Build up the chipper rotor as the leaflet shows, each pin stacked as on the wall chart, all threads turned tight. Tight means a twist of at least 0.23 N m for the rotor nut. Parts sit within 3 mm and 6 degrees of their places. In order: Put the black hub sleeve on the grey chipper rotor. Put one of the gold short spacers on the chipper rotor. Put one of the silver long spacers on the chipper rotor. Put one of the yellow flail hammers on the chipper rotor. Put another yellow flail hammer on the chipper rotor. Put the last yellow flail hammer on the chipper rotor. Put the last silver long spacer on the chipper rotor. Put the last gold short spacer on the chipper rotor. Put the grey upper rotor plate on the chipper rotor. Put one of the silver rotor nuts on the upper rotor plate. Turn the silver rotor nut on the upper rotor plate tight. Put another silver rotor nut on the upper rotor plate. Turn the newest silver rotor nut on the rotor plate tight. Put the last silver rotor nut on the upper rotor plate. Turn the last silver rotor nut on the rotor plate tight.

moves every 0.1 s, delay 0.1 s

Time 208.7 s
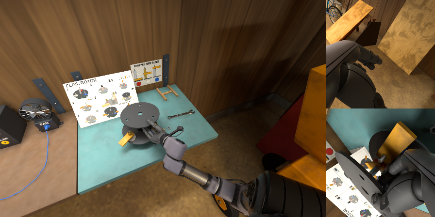C545 R482644366429465561489591539004t517542623i522562627m505560627r489551621l471550608e578658279 L363585184418557502503500600096t515512623i526395624m505394625r484394622l460398603e438629196 E442545

R497495499
hold
hold
R498494503505500504500r500497499l499501500
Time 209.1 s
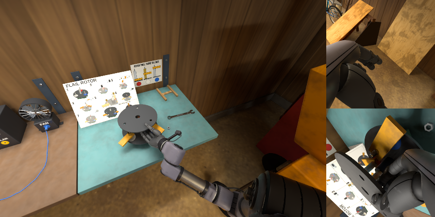C545 R481644364428465560490591541004t517542623i522562627m505560627r489552621l471551608e577658277 L363585184418557502503500600096t515512623i526395624m505394625r484394622l460398603e438629196 E442545

hold
R498495503505500504500
R499497503
R499499503505500503500r500496498l499501501
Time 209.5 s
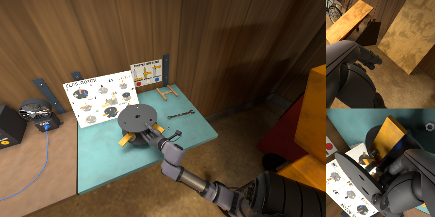C545 R481645364428463559488590542004t517542623i522562627m505560627r489552622l471552608e578658278 L363585184418557502503500600096t515512623i526395624m505394625r484394622l460398603e438629196 E442545

R499499503
R498499503505500502500
R498499503t500528486l500499500
R499499503505500503500
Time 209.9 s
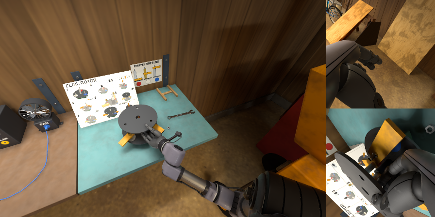C545 R481647365428463558489589544004t517542623i522562627m505560627r489552621l471554609e579658278 L363585184418557502503500600096t515512623i526395624m505394625r484394622l460398603e438629196 E442545

R499498503
R498498503
R498498503504500503500r500497499l500499500
R498498503
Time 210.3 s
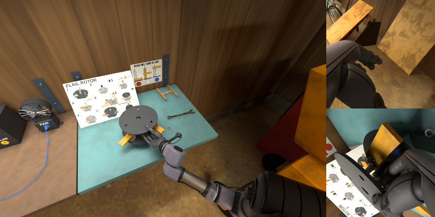C545 R481649365428462558489589544004t516542623i522562627m505560627r489552621l471553609e580658278 L363585184418557502503500600096t515512623i526395624m505394625r484394622l460398603e438629196 E442545

R498498503504499503500
R498497504504498503500
R500496505504496503500t499528485m500484492l500499500
R501494506504495503500t503529485m500484493r500496498
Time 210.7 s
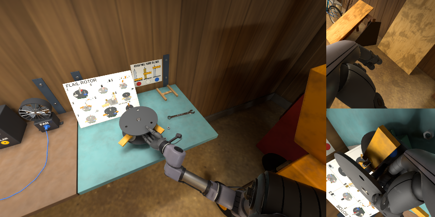C545 R482652365426462555487589545004t516542623i522562627m505560627r489552622l471552609e583657280 L363585184418557502503500600096t515512623i526395624m505394625r484394622l460398603e438629196 E442545

R502493507504494503500
R501492508504493503500
R500492508504492502500l500499500
R499491507503492502500
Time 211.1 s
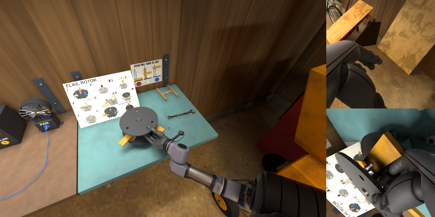C545 R484652367421462547483588544004t517542623i522562627m505560627r489552621l471551609e590652287 L363585184418557502503500600096t515512623i526395624m505394625r484394622l460398603e438629196 E442545

R499491507503493503500
R498491506503495503500l500498500
R499496502504500503500
hold
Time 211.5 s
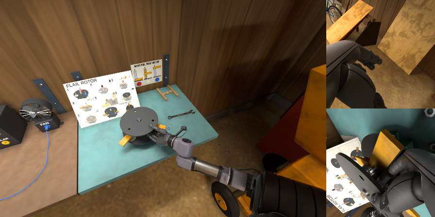C545 R486652369416462539479588542004t518543623i522563627m505561628r489552621l471549609e597646294 L363585184418557502503500600096t515512623i526395624m505394625r484394622l460398603e438630196 E442545

hold
hold
hold
hold
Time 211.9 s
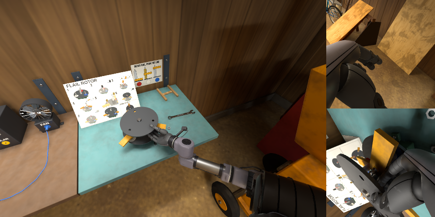C545 R486653369417461539479588544004t519543623i522564627m505561628r489552621l472549609e597646294 L363585184418557502503500600096t515512623i526395624m505394625r484394622l460398603e439630196 E442545

R496493499501503502500
R496492498500505501500
R496491498500505501500
R497491498501505501500
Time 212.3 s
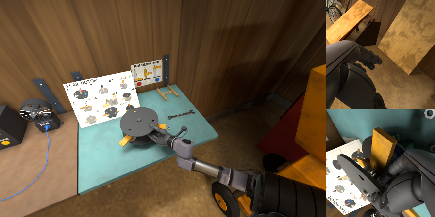C545 R486652368417463543482589542004t519543623i522564628m505561628r489552621l472549609e595649291 L363585184418557502503500600096t515512623i526395624m505394625r484394622l460398603e439630196 E442545

R498491499501505501500
R498492499501505502500
hold
hold
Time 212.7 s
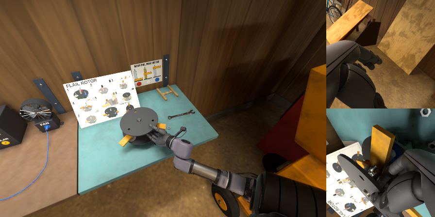C545 R485651368418465546486590542004t519543623i522564628m505561628r489552621l472549609e593650289 L363585184418557502503500600096t515512623i526395624m505394625r484394622l460398603e439630196 E442545

hold
R498494502
R497494502
R496494502
hold
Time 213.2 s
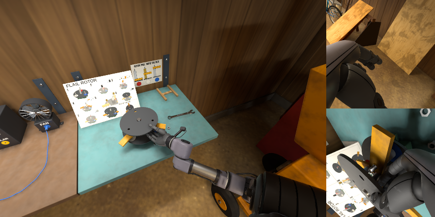C545 R485651368418466546486590542004t519543623i522564628m505561628r489552621l472549609e592651289 L363585184418557502503500600096t515512623i526395624m505394625r484394622l460398603e438630196 E442545

R497493503
hold
R497494503
R497496502
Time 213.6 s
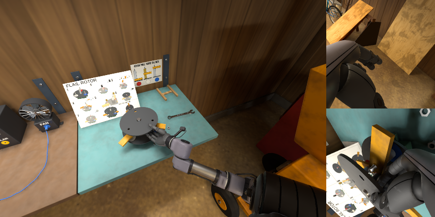C545 R485651368418466546486590541004t519543623i522564628m505561628r489552621l472549609e592651289 L363585184418557502503500600096t515512623i526395624m505394625r484394622l460398603e438629196 E442545

R497498502
R497499502
R497499503
R497499503
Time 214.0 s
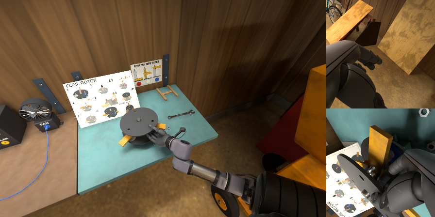C545 R485653368419465547486590542004t519543623i522564628m505561628r489552621l472549609e592651288 L363585184418557502503500600096t515512623i526395624m505394625r484394622l460398603e438630196 E442545

R497499502
R497499502
R497499502
hold
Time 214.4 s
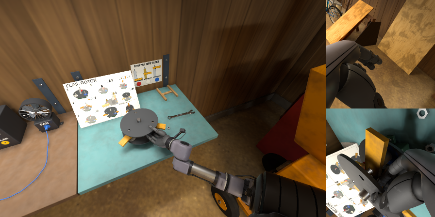C545 R485655368419465546486590542004t519543623i522564628m505561628r489552621l472549609e591652287 L363585184418557502503500600096t515512623i526395624m505394625r484394622l460398603e438630196 E442545

hold
hold
R497495503500502500500
R497496503498502497500
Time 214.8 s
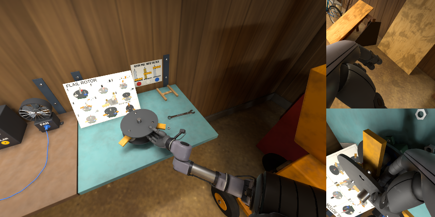C545 R485656368418466547486590541004t519543623i522563628m505561628r489552621l472549609e591652287 L363585184418557502503500600096t515512623i526395624m505394625r484394622l460398603e438630196 E442545

R497496503497502495500
R498498502496501495500
R498500502495501495500
R499502502495501494500
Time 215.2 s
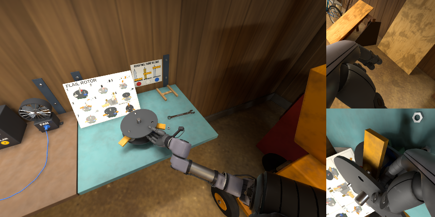C545 R485656368416478549495594535002t518543623i522562627m505559628r489552621l472549609e589652289 L363585184418557502503500600096t515512623i526395624m505394625r484394622l460398603e438630196 E442545

R499503501495501493500t502528485i498475490m500487493l500501500
R499503501495500493500
R499504501494500493500
R500504502494500493500
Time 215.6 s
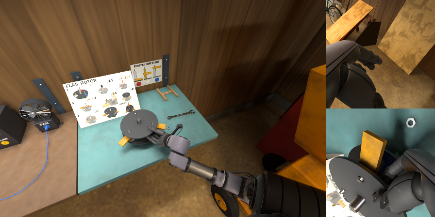C545 R484658368414491551506596527000t518545622i522562627m505558627r489553621l471549609e588651291 L363585184418557502503500600096t515512623i526395624m505394625r484394622l460398603e438630196 E442545

hold
hold
hold
hold
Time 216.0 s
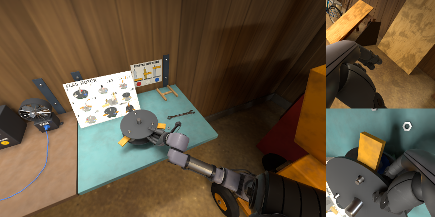C545 R484658368414497551510597524000t518545622i522561627m505558627r489553622l471550609e587651293 L363585184418557502503500600096t515512623i526395624m505394625r484394622l460398603e438630196 E442545

R499504501496501497500t502520490i498481493m500491496l500499500
Rt501507497i499493498m500497499r500498499
R500504501t499500500i500501500m500501500r500501500l500501500
Rt499500500l500502500
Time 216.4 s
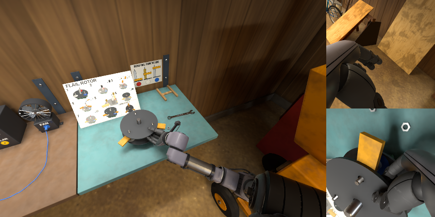C545 R484659368414500551513597521001t518544623i522561627m505558627r489553621l471549609e586651293 L363585184418557502503500600096t515512623i526395624m505394625r484394622l460398603e438630196 E442545

Ri500501500m500501500r500501500
Rt500500499i500501500m500502500r500501500l500502500
Rt500499499i500503500m500504500r500503500l499503500
R500503499499500499500t500493500i500505499m500506499r499508500l498509500
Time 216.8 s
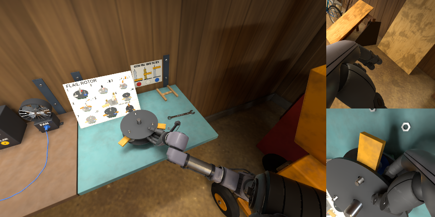C545 R484659368414500552513597521006t517541623i522563627m505560627r489555622l471552609e586651293 L363585184418557503503500600096t515512623i526395624m505394625r484394622l460398603e438630196 E442545

Rt498489501i500503499r499509500l497512500
Rt498489501i500500499m500502499l498508500
Rt498494501l499506500
Rt499499500i500498499
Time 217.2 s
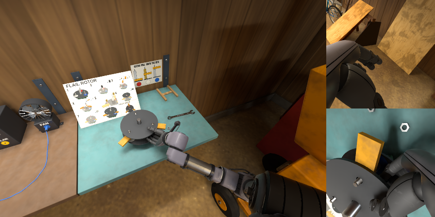C545 R484660368414501551514597520021t516529624i522566626m505564626r488564622l469563609e586651293 L363585184418557502503500600096t515512623i526395624m505394625r484394622l460398603e438630196 E442545

R502500499
R506500495t500501500
R512500490499500500500
R519500485498500498500
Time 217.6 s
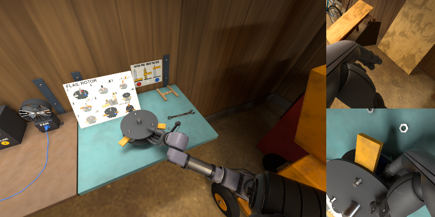C545 R486660367414502552514597520020t515530624i522564625m505564626r488564622l468565609e590650293 L363585184418557503503500600096t515512623i526395624m505394625r484394622l460398603e438630196 E442545

R522499483497500496500
R522498483497500496500
R519498484497500496500
R511499490
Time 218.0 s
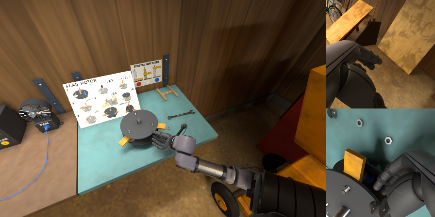C545 R495660360415508552518597516020t515530624i522564625m505564626r488564622l468565609e602643294 L363585184418557503503500600096t515512623i526395624m505394625r484394622l460398603e438630196 E442545

hold
hold
hold
hold
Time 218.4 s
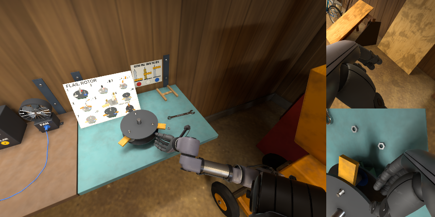C545 R497659358415510551520597515020t515530624i522564625m505564626r488564622l468565609e603642295 L363585184418557502503500600096t515512623i526395624m505394625r484394622l460398603e438630196 E442545

hold
R501500500
R502501498
R502502498
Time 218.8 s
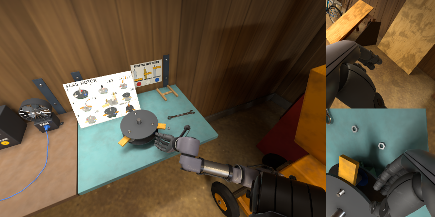C545 R497659358415509551520597515020t515530624i522564625m505564626r488564622l468565609e604642295 L363585184418557502503500600096t515512623i526395624m505394625r484394622l460398603e438630196 E442545

hold
hold
hold
R500498500 L500498500
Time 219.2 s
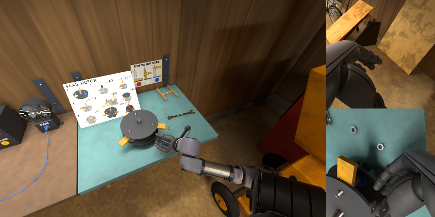C545 R497660358415509551520597515020t515530624i522564625m505564626r488564622l468565609e604642294 L363585184418557503503500600096t515512623i526395624m505394625r484394622l460398603e438630196 E442545

R500492500e500492501 L500492500e500492500
R500484500e500483500 L500484500e500484500
R500478500e500478501 L500477500e499478500
R500475500e501476504 L500475500e498476501
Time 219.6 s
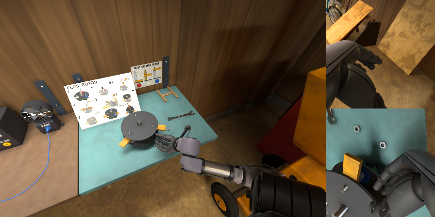C545 R497659357415509551520597515020t515530624i522564625m505564626r488564622l468565609e604642295 L363584184418557503503500600096t515512623i526395624m505394625r484394622l460398603e438629196 E442545

R500475500e501476504 L500475500e498476501
R500478500e500479501 L500479500e500479500
R500479500e500479501 L500479500e500479500
R500480500e500479500 L500479500e500479500
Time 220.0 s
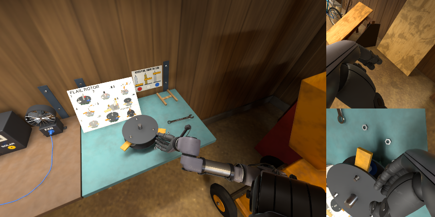C545 R497658357415510551520597515020t515530624i522564625m505564626r488564622l468565609e604641296 L363583184418557502503500600096t515512623i526395624m505394625r484394622l460398603e437628197 E442545

R500479500e500479500 L500479500e500479500
R500481500e499481499 L500482500e501481499
R500483500e498482497 L500483500e502482499
R500489500e497486494 L500488500e503486498
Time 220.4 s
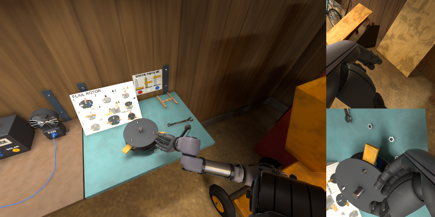C545 R497659358415510551520597515020t515530624i522564625m505564626r488564622l468565609e604641295 L363584184418557502503500600096t515512623i526395624m505394625r484394622l460398603e438629197 E442545

R500495500 L500495500
hold
hold
hold
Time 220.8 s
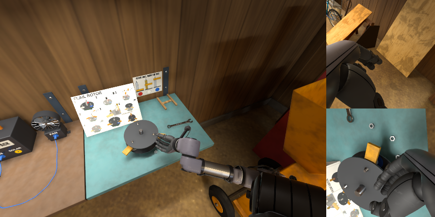C545 R497660358415509551520597515020t515530624i522564625m505564626r488564622l468565609e604642294 L363585184418557503503500600096t515512623i526395624m505394625r484394622l460398603e438630196 E442545

hold
Rm500499500
Rt500494502i501508502m500495497r500498499
Rt499480503i502522503m500482482r501485489l502492497
Rt500469501i503530501m500479463r502475471l504478485
Rt500467497i503529497m500488458r501481457l505473466
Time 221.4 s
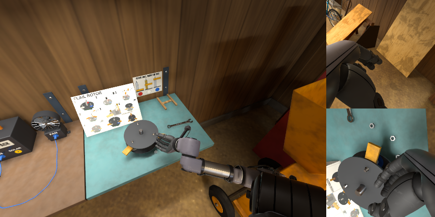C545 R497660358415509551520597515034t515516627i523580628m505550613r489553614l469559607e604642294 L363585184418557502503500600096t515512623i526395624m505394625r484394622l460398603e438630196 E442545

Rt501477496i502519496m500499472r500492462l503482459
Rm500501487l500495471
Rt500496499m500500495r500500492l499502486
Ri500501500r500501495l500501494
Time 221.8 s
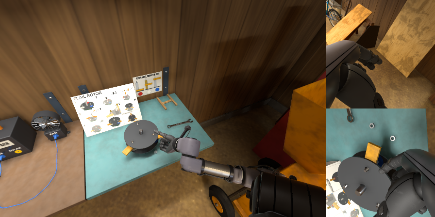C545 R497660358415510551520597515071t515488623i526604624m505544576r489539570l473536563e604642294 L363585184418557502503500600096t515512623i526395624m505394625r484394622l460398603e438630196 E442545

R500500500498504502500t500502500i500493501
R501502499490516509500t500505501i499489501l500500499
R501504499484527516500t500508501i499488501
R501504500481532519500t500510501i499490497
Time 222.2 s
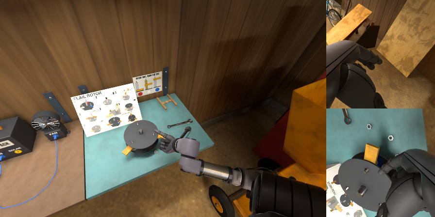C545 R498660358423508563512599503063t515492624i525595625m505544574r489540566l473537560e598648287 L363585184418557503503500600096t515512623i526395624m505394625r484394622l460398603e438630196 E442545

R501503501481532518500t499510500i499490493
R502502502481533519500t500510495i500490488
R501503501481533519500t500510490i499491487
R501503502481533519500t500510486i499491491
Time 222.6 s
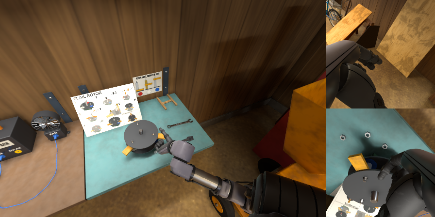C545 R500662359458513590479595477041t515506622i524581615m505544574r489540566l473537560e584656280 L363585184418557502503500600096t515512623i526395624m505394625r484394622l460398603e438630196 E442545

R501502503482534520500t500510489i499491497
R501501504484534520500t500510494i500496500
R501501504484534521500t500510498i499496500
R501501505485534521500t500503499i499495499
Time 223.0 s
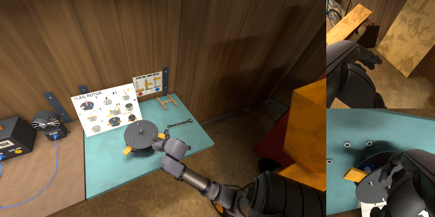C545 R502664361498531595441576474024t515519609i523572610m505544574r489540566l473537560e573659281 L363585184418557502503500600096t515512623i526395624m505394625r484394622l460398603e438630196 E442545

R502501506486534521500t500498500i500499500
R502502506487534521500t500501500i500499500
R503501506487534522500i500499500
R503501507489534521500t501508498i500491497m500500498r500500498l500500498
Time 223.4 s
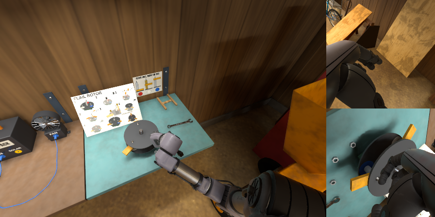C545 R504665363530554579413549500020t515522609i523569610m505544574r489540566l473537560e568658287 L363585184418557502503500600096t515512623i526395624m505394625r484394622l460398603e438630196 E442545

R504501507490535521500t500501499i500499500m500500501r500499500l500500499
R504502506490535522500t499500500i500503501m500500501l500500501
R505502507491535522500t499499501i500504502m500500501r500500501l500500501
R506502507492535522500
